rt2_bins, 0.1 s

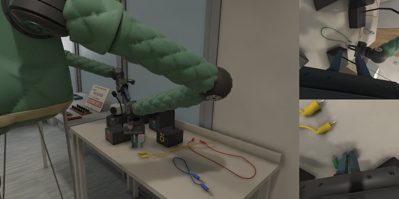R 556 92 13, 0 0 -100, -81 58 0, 8. L 667 298 212, -10 -72 -69, -34 -62 70, 36. Base. Camera -88 -784 539, 63 74 -24, 76 -65 0

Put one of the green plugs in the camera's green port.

0 128 127 133 127 128 130 254 126 124 124 128 128 128 171 128 128 128
